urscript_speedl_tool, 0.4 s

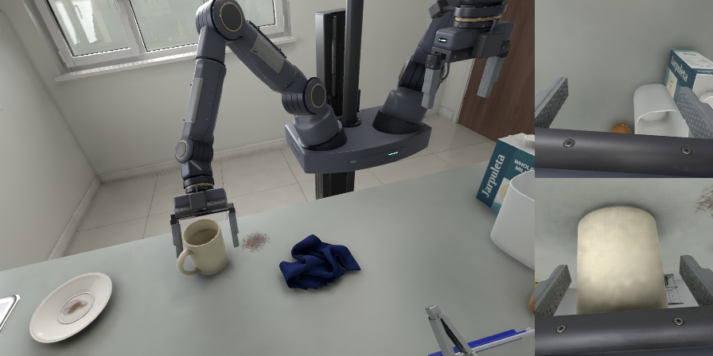R -184 447 414, 12 65 -75, 99 0 16, 110. L 342 218 536, 0 100 0, 98 0 20, 110. Camera 497, -7 56 82, 99 12 0

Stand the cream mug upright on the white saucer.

speedl(in_tool([0.001, 0.000, -0.001, 0.00, -0.01, 0.00]), a=5) # right
rq_move(108) # right
speedl(in_tool([0.000, 0.000, 0.000, 0.00, 0.00, 0.00]), a=5) # left
rq_move(0) # left
